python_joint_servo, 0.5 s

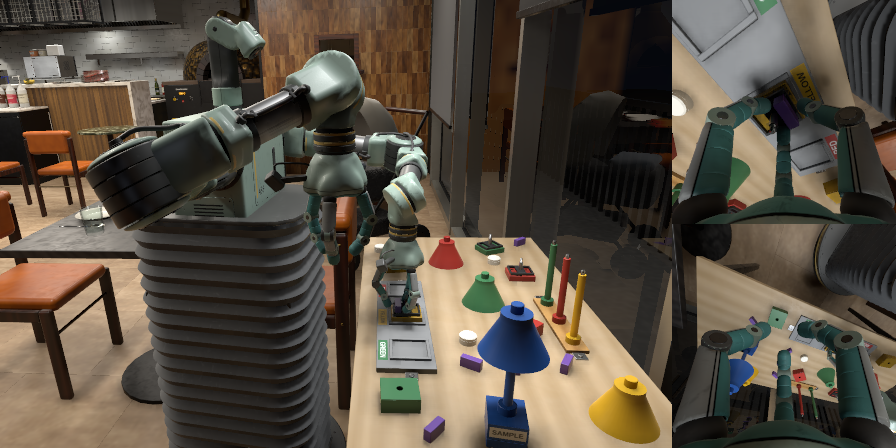R joints 117 73 -91 120 -123 138 87, 355 -381 290, 0 0 -100, 0 100 0, 36, tips 0 -26 147, 23 13 147, -23 13 147. L joints 84 2 -98 92 -124 96 -110, 427 -86 51, -2 -4 -100, -99 -13 3, 35, tips 0 25 147, 22 -13 147, -22 -13 147. Torso joints 330. Base. Camera 503 -1041 559, -21 92 -32, 98 21 -3
right.servo_j([2.042, 1.282, -1.582, 2.088, -2.141, 2.407, 1.518])
right.gripper.move(0.036)
right.move_thumb(0.000, -0.026, 0.147)
right.move_index(0.023, 0.013, 0.147)
right.move_middle(-0.023, 0.013, 0.147)
left.servo_j([1.463, 0.038, -1.709, 1.613, -2.171, 1.670, -1.926])
left.gripper.move(0.035)
left.move_thumb(0.000, 0.025, 0.147)
left.move_index(0.022, -0.013, 0.147)
left.move_middle(-0.022, -0.013, 0.147)
torso.move(0.330)
base.move(0.000, 0.000, 0.000)

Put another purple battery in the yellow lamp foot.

right.servo_j([1.977, 1.228, -1.649, 1.951, -2.151, 2.261, 1.152])
right.move_thumb(0.000, -0.026, 0.146)
left.servo_j([1.539, 0.087, -1.643, 1.695, -2.136, 1.759, -1.916])
left.gripper.move(0.033)
left.move_index(0.021, -0.012, 0.147)
left.move_middle(-0.021, -0.012, 0.147)
torso.move(0.332)
